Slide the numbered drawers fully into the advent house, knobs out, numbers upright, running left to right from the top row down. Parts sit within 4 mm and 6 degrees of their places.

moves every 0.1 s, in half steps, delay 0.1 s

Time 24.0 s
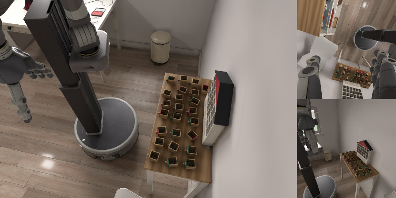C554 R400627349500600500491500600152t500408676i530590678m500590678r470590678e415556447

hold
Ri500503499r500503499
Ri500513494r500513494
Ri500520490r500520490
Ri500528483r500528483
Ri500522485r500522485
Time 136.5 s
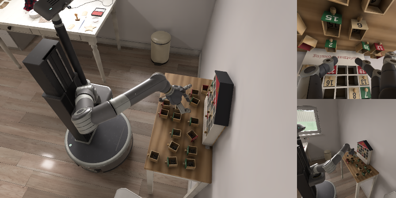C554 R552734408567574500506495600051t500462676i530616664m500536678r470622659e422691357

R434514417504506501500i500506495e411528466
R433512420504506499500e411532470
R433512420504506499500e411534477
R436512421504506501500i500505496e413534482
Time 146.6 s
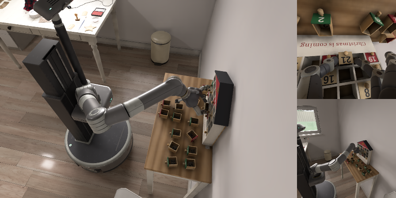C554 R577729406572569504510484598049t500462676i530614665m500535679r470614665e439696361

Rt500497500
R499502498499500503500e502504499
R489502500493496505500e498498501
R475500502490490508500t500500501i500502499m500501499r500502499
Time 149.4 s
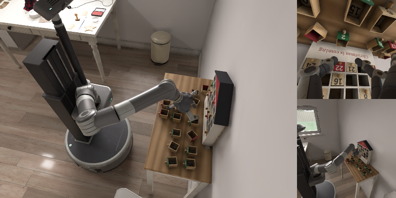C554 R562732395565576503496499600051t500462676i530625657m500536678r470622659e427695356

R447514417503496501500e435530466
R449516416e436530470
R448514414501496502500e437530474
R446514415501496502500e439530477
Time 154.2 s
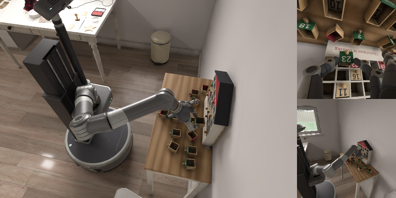C554 R562728381567574503499497600041t500466676i530608669m500530678r470609669e421697353

R504500501
hold
hold
R503500497502500499500
R509500495m500496499
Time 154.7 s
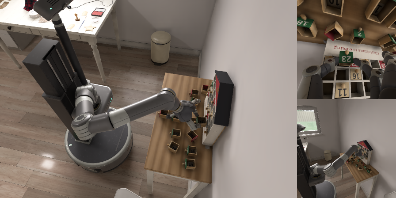C554 R563728381567574503499497600041t500466676i530608669m500530678r470609669e423697353

R514500491i500501499r500501499
R516500490t500503500i500502499r500502499
R520502497500508500500i500503498r500503498
R525502504499514498500i500503498r500503498
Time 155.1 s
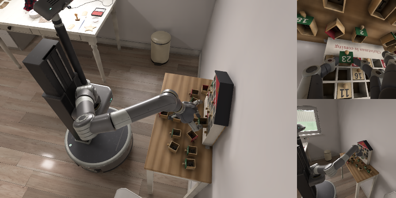C554 R566728380567574504499496600041t500466676i530609668m500530678r470609669e426698354

R525500506499514498500t500503499i500503499
R522498501500512500500i500502499m500497500r500502499
R518500498500508500500
R513500502i500501499r500501499
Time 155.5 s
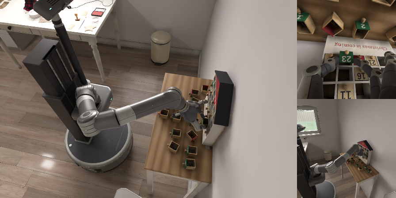C554 R571728380567574497509495599041t500466676i530614666m500531678r470613667e430695357

R506500500500502500500
hold
hold
hold
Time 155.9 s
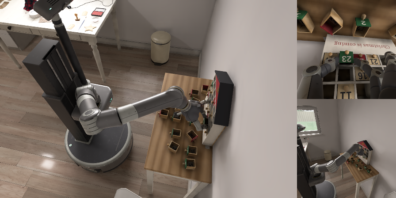C554 R573728380567574496511495599041t500467676i530614665m500531678r470613666e432694358

Rt500501500m500497499
Rm500499500
Rt500499500m500501500
Rt500498500m500502500
Rt500496500m500504500
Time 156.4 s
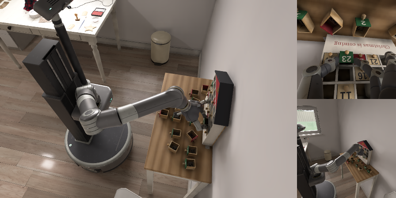C554 R573728380567574496511495599043t500466676i530614665m500532679r470613666e432694358

Rt500496500m500504500
Rt500496500
Rt500496500
R499502498
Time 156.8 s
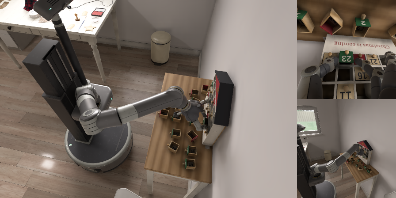C554 R573728380567574496511495599049t500463676i530614665m500536679r470613666e432694358

R487502498498494501500t500497500
R475502501495488504500e483506489
R468500505494484506500t500501500i500505497r500505497
R470502517496484506500t500501500i500507494r500508494
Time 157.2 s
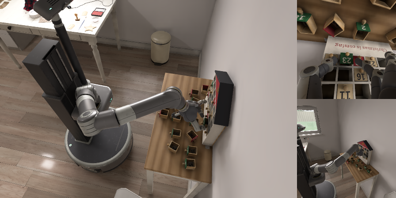C554 R569729380566575498505498600052t500460676i530614665m500536679r470614666e430695357

R482500534497490503500i500508494r500508494
R502500546i500506495r500505495
R522502537
R532502512i500502498r500505496
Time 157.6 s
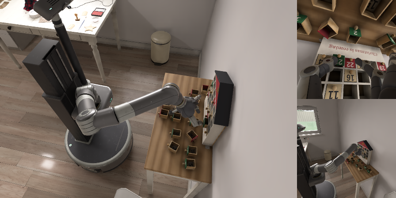C554 R567729388565576501499500600052t500461676i530623658m500536679r470621661e429693358

R533502497r500503497e532512507
R530502494r500503497
R517502494r500505496
R504500501r500505496
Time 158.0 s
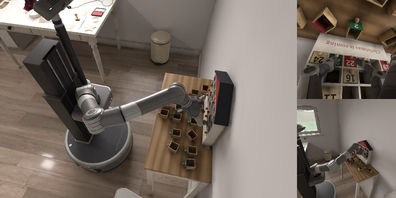C554 R573729388564577501499500600051t500462675i530624657m500536679r470619662e436695360

hold
R504500501r500503497
R503500501
R491500503t500499501
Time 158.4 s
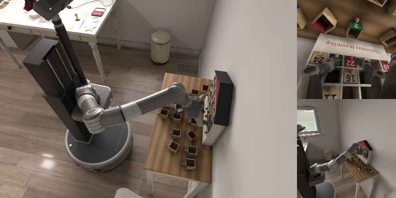C554 R573729388564577500500500600051t500462675i530625657m500536679r470624658e436694360

R474500511
R453506528
R438512548500500500500t500501500e457488488
R432516560501502502500t500501500e459488491
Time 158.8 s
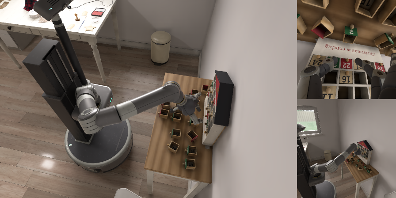C554 R566730392565576500499500600052t500461676i530625657m500536679r470624657e431693359

R434520564501502502500e463484496
R433522567e464482500
R433520567500502500500e467480503
R433520569e474482503
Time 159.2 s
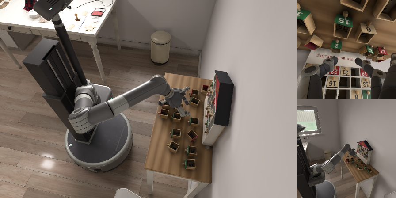C554 R551735407565576499501500600051t500462676i530625657m500536679r470624657e422689358

R433520569501502502500e479482506
R433520569e482482509
R433520569e484484510
R434520566501502502500e490484512
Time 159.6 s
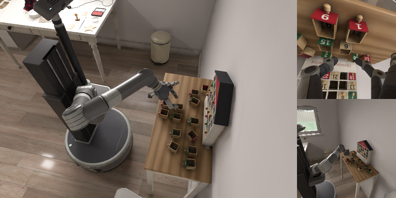C554 R536739422565576498503500600051t500462676i530625657m500536679r470624657e416685359

R439518562
R456514548
R474508528
R490504512
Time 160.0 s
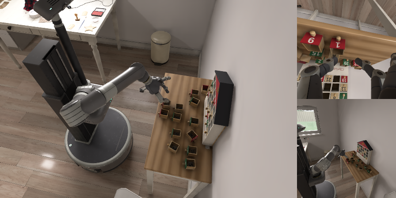C554 R524743434565576497504500600051t500462676i530625657m500536679r470624657e414681362

R497500503
hold
hold
hold
R502514499
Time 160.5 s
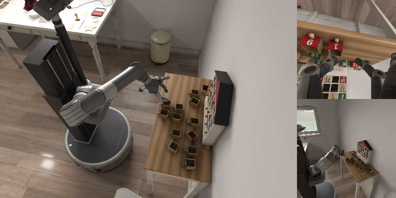C554 R523743435564577498503500600051t500462676i530625657m500536679r470624657e414681362

R503526503
R505530509
R505528513
R504514518
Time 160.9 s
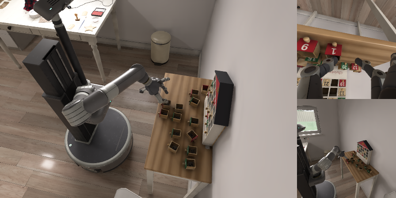C554 R524749436564577498503500600051t500462676i530625657m500536679r470624657e416681363

R503498520
R499480509
R492468490502500499500e483504489
R482474468504500501500e463522469
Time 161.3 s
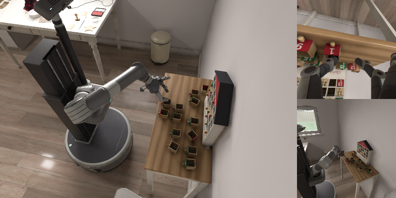C554 R524747439564577498503500600051t500462676i530625657m500536679r470624657e419680365

R476488456506498500500
R474496458504496501500
R481498471504498499500
R491502486
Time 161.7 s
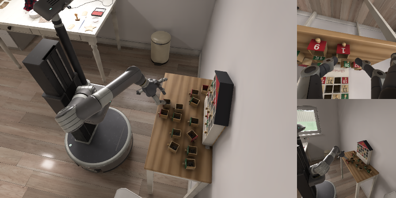C554 R519744430564576502502496600051t500462676i530625657m500536679r470624657e409686357

hold
R500500500
hold
R499502498
R501512497501498502500
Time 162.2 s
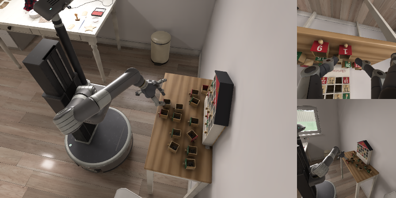C554 R518744429565576502502496600051t500462676i530625657m500536679r470624657e406687356

R503524497
R503530497500498500500
R501528502t500505500m500495500
R500518500m500494500
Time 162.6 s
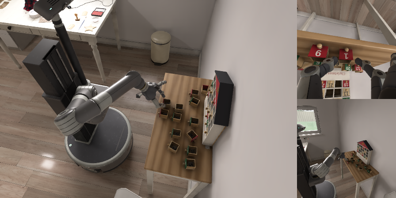C554 R519750429564577503500496600051t500462676i530625657m500536679r470624657e407689355

R500506500t500506500m500494500
Rt500506500m500494500
R500500500t500502499m500497499
Rt500503499i500495504m500493498r500496504
Ri500493506r500493506
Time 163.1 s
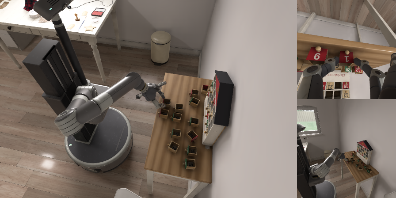C554 R519751429564576503500495600041t500467676i530625657m500531679r470624657e407689354

Rt500505499i500493506m500493498r500493506
Ri500492506r500494505
R500498500i500492506r500494504
R500484500i500493505
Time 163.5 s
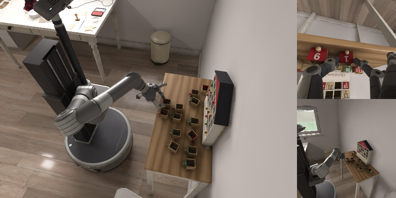C554 R519751429564576503500496600040t500467676i530617663m500530678r470618663e407689354

R502466499i500494504r500496502
R504448501r500495503e498492505
R513434502e503488509
R536432504500498500500e521482516
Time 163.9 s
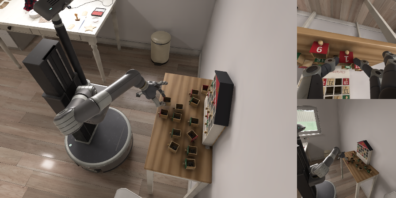C554 R519744429564576503500496600040t500467676i530609669m500530678r470611667e407688355

R557434505e538478523
R572436504499498498500e548478527
R575432507
R575432507499498498500
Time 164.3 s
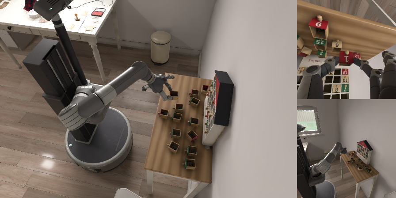C554 R531729430564576504499496600040t500467676i530609669m500530678r470609669e414683360

R575432507
R576432505501498496500
R576432505e553490536
R574432505499498496500e557490539
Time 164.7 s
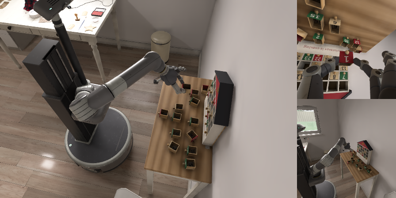C554 R548714431565576505497496600040t500467676i530609669m500530678r470609669e426678369

R575432507499498496500e557488546
R572436506e553492547
R569444503501498496500
R555462499
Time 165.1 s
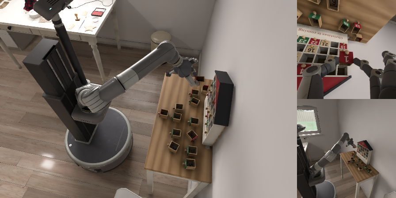C554 R564699432565575506496496600040t500467676i530609669m500530678r470609669e439676379

R537482497499500498500
R520494497
hold
hold
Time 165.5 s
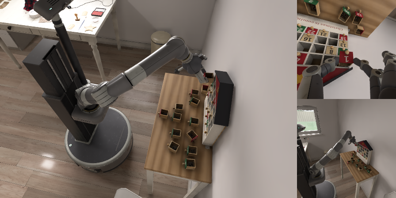C554 R573693432566575507495496600040t500467676i530609669m500530678r470609669e446676385

hold
R501502497499502498500
R505500496497502499500
R512500492498502501500
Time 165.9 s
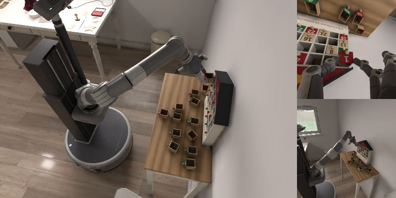C554 R573694432567574506495496600040t500467676i530609669m500530678r470609669e445676385

R516500490
R521502494500508500500
R525500504500516500500
R530500506500516500500
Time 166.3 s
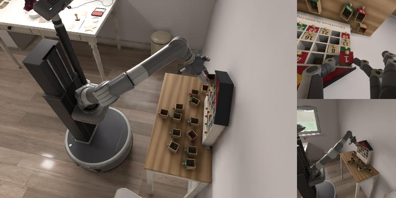C554 R577694430566575503499497600040t500467676i530609669m500531678r470609669e448676387

R531502497499514498500
R520500497499508498500
hold
R498500501
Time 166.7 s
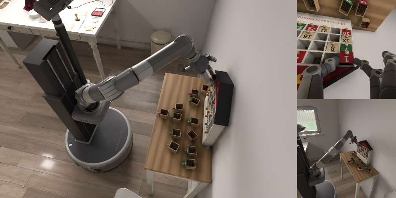C554 R583694431566575497509497600040t500467676i530609669m500531678r470609669e453676394

hold
R501500502t500503499m500495499
Rt500501500m500498500
Rt500499500m500501500
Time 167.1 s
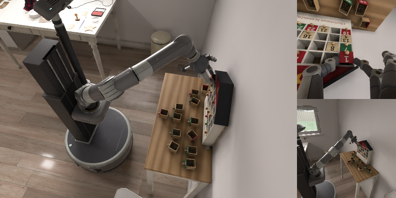C554 R583694431567574497509497600040t500467676i530609669m500531678r470609669e453676394

Rt500498500m500502500
Rt500496500m500503500
Rt500495500m500504500
Rt500497500i500504498r500504498
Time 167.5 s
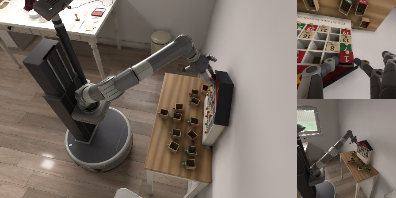C554 R583694431567574497509497600045t500465676i530609669m500533678r470609669e453676394

Ri500510493r500510493
R497500499i500512491r500512492
R487500500499496503500i500510492r500510492
R474500503497490503500i500507494r500507494e488500483
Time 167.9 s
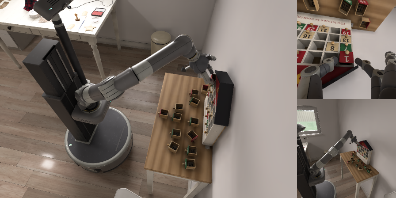C554 R583694431567574497508497600050t500462676i530617664m500536679r470617663e452676393

R467500508497488503500
R467502516498488505500i500503498r500503498
R485500535497492503500
R504500545
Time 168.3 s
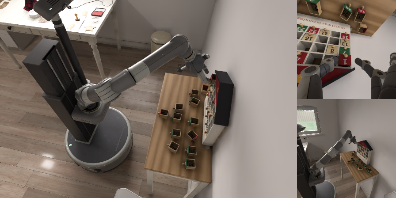C554 R576694433565576500500499600051t500462676i530624658m500536679r470624658e449675390

R520502533
R529502511
R533502497
R530502494
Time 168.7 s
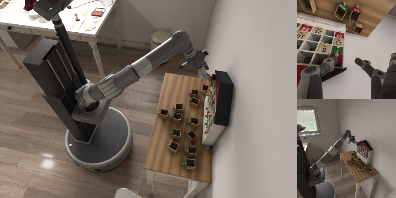C554 R580695439564577500499500600051t500462676i530625657m500536679r470625657e453675396

R518500496
hold
hold
hold
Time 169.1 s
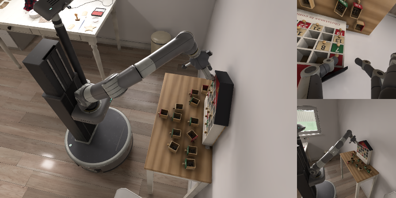C554 R583695439564577501499500600050t500462676i530625657m500536679r470625657e456677398

R487502500e493500486
R471504502e480496473
R452516492502500499500
R441532483504502499500
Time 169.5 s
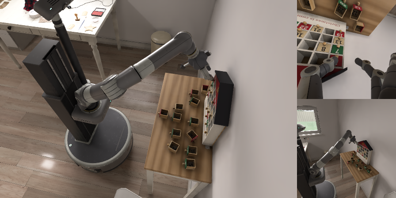C554 R581695439564576500499500600050t500462676i530625657m500536679r470625657e454676395

R432544471504504499500
R427552467506504500500e434506428
R426554465506502500500e434514428
R428556464506504500500e434516434
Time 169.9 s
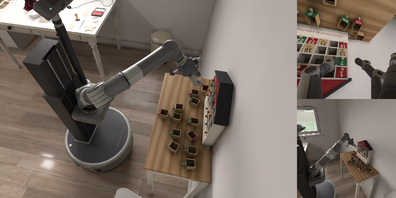C554 R566704434566575501502497600050t500462676i530625657m500536679r470625657e440675381

R427556467506504500500e432520440
R426556465506504500500e431524444
R428554464504504499500e432526446
R428554464504504499500e431530450
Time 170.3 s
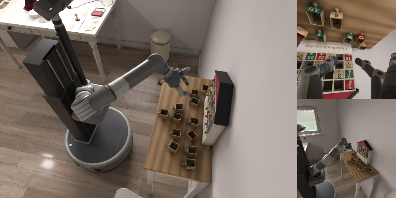C554 R549717426567574502505492600050t500462676i530625657m500536679r470625657e424680366

R426556465506504500500e430534453
R426556465506504500500e427536456
R426556465506506500500e425538463
R429556468506504500500e425542468
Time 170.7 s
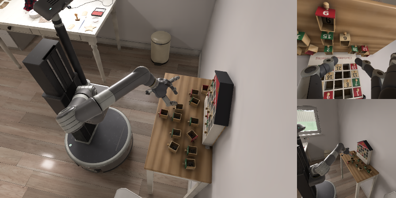C554 R533729418569572503508488599051t500462676i530625657m500536679r470625657e407687355

R429554468504504499500e425546469
R434548470504504499500
R451536477
R471524485503502501500
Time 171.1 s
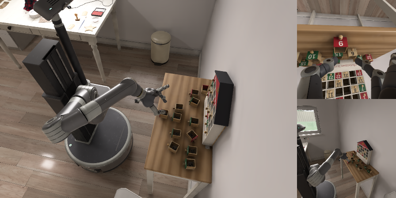C554 R517741411571571503511484598051t500462676i530625657m500536679r470625657e390698349

R487512494
hold
R500500500
hold
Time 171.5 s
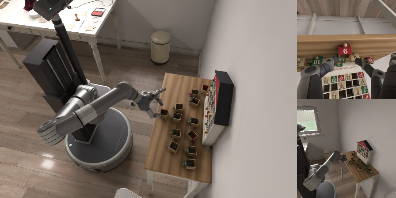C554 R513744409570571504512483598051t500462676i530625657m500536679r470625657e385701347

R499502498
R501514497
R504528499
R504534501
R501532502t500505500m500495500
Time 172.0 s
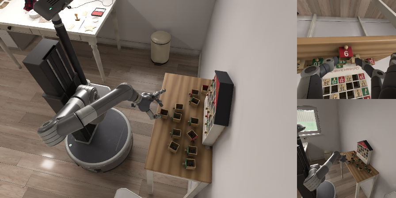C554 R513747408570571504512483598051t500462676i530625657m500536679r470625657e385701347

R500520500m500494500
Rt500506500m500494500
Rt500506500m500494500
R500500500t500502499i500499501m500496498r500499501
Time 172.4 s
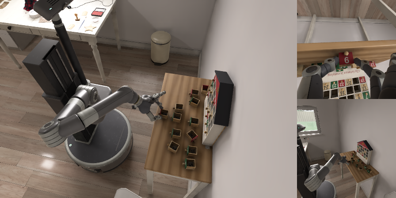C554 R514752408570571504512483598042t500466676i530625657m500532679r470625657e386702347

Rt500503499i500495504m500493498r500496504
Ri500494506r500494505
Ri500493506m500494499r500493505
Ri500492506r500496504
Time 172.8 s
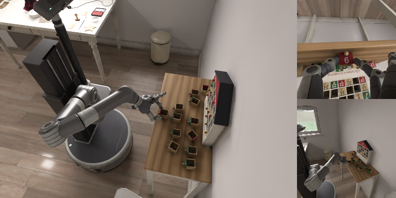C554 R514752408570571503512483598041t500466676i530620661m500531678r470619662e386702347

R500498500
R500486500
R500470500i500496503r500499501
R503452501i500495503r500496503
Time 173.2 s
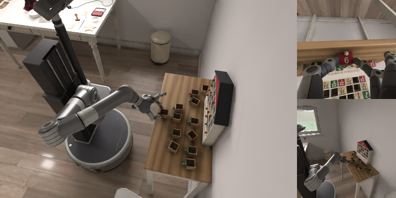C554 R514750408570571503512483598041t500466676i530613667m500531678r470616664e386702347

R509440501e506486506
R529444498500498500500i500498501r500499500
R552450496499496498500r500500499
R568450499499494498500m500495499r500499501
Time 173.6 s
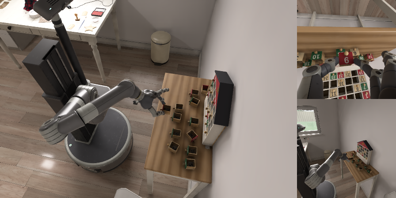C554 R518738408570571504511483598041t500466676i530608669m500531678r470612667e388698348

R576448498499494498500r500496503
R580448497499494498500
R580446497499494498500r500499500e568490512
R580446497499494496500
